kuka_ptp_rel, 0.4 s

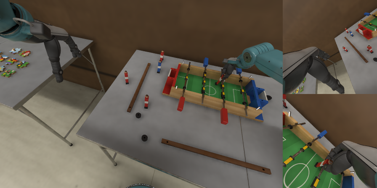R joints 84 37 -84 46 64 -48 33, 703 -396 90, -2 0 -100, 96 -26 -2, 13, tips 15 31 124, 21 59 125, 4 59 125. L joints 86 59 -49 131 71 -103 61, 448 244 319, -3 0 -100, -100 0 3, 96, tips 15 12 123, 21 -106 124, 4 -106 125. Torso joints 266. Base. Camera 161 6 555, 63 5 -77, 8 -100 0

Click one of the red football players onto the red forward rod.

R: PTP_REL {A1 -1.10, A2 -1.00, A3 0.13, A4 -1.92, A5 -0.15, A6 1.35, A7 -0.56}
R: GRIP(0.1)
R: SET_thumb({thumb_x 0.5, thumb_y 8.0, thumb_z -3.9})
R: SET_index({index_x -0.5, index_y -5.2, index_z -2.9})
R: SET_middle({middle_x -0.3, middle_y -2.9, middle_z -1.2})
L: PTP_REL {A1 0.03, A2 -0.23, A3 -0.13, A4 -0.23, A5 -0.14, A6 -0.05, A7 -0.06}
